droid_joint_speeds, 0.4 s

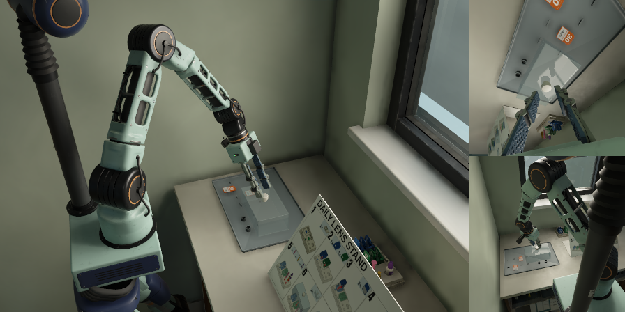R joints -52 34 -20 117 -26 30 103, 463 170 127, 29 -28 -91, 71 71 0, 40. Torso joints 385. Base. Camera 63 -978 1110, 22 79 -58, 96 -29 -4

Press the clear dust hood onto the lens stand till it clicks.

[0.04, 0.05, 0.03, -0.02, 0.03, -0.03, -0.03, 0.71, 0.000, 0.000, 0.000, 0.000]
